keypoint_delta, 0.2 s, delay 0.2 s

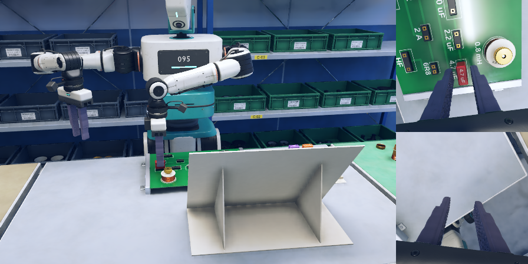R -418 465 1062, 0 100 0, -81 0 58, 40. L -133 541 1005, 0 100 0, 14 0 -99, 30. Base. Camera 1423, 0 40 92, 100 0 0

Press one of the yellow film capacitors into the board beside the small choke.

R500500500500500500500500500 L556473497501500490499500508 B500500500
